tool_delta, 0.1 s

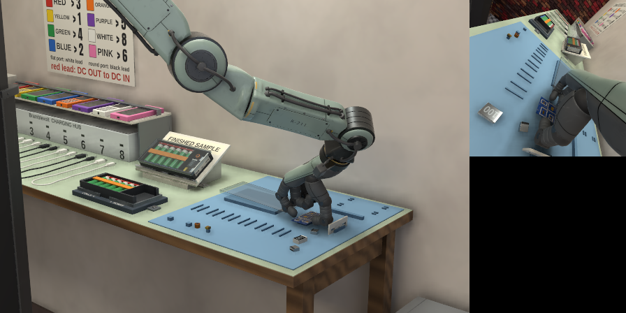R 151 592 1548, 7 99 9, -70 -2 72, 28, tips 22 24 129, 22 89 130, 8 52 90, -13 48 80. Camera 596, 0 28 96, 100 0 0

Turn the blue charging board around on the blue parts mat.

R500500500500500500495t500503500i500495500m500500500r500500500
